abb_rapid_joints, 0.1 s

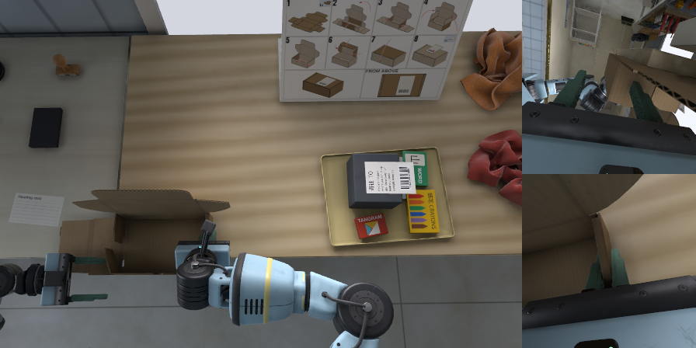R joints 109 30 -92 115 43 -86 88, 539 -89 34, 55 -1 -83, 0 -100 1, 9. L joints 50 52 -35 106 129 -56 99, 441 150 36, 1 -98 -20, 100 2 -1, 67. Torso joints 344. Base. Camera 411 -213 1023, 27 0 -96, -1 -100 0
T_ROB_R: MoveAbsJ [109.0,29.8,-91.8,114.9,43.2,-85.8,87.7], vmax, fine, tool0;
T_ROB_R: g_MoveTo 8.9;
T_ROB_L: MoveAbsJ [50.3,52.1,-35.2,105.8,128.7,-56.2,98.5], vmax, fine, tool0;
T_ROB_L: g_MoveTo 67.1;
Set_torso [343.9];
Set_base [0.0,0.0,0.0];

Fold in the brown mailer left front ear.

T_ROB_R: MoveAbsJ [109.1,29.8,-91.8,115.1,43.3,-85.7,87.4], vmax, fine, tool0;
T_ROB_R: g_MoveTo 0.0;
T_ROB_L: MoveAbsJ [54.2,48.6,-39.6,106.4,124.9,-52.6,102.3], vmax, fine, tool0;
T_ROB_L: g_MoveTo 51.1;
Set_torso [342.6];
Set_base [0.0,-0.1,0.0];
